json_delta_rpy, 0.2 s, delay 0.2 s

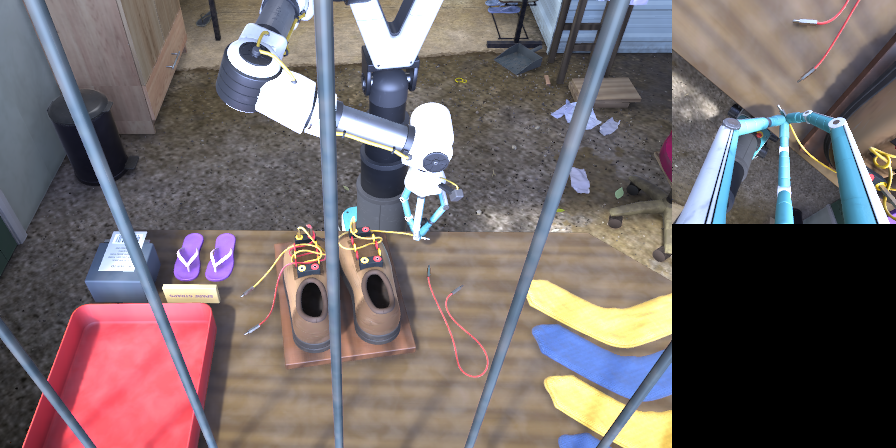R 416 -10 851, 0 0 -100, 8 -100 0, 1, tips 0 -5 199, 9 5 199, -5 3 199. Base. Camera 1298 -304 1835, -69 8 -72, 14 99 -2

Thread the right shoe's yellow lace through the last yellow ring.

{"arm": {"position": {"x": -16.3, "y": -17.2, "z": 37.0}, "rotation": {"roll": 0.1, "pitch": -0.1, "yaw": -2.9}}}
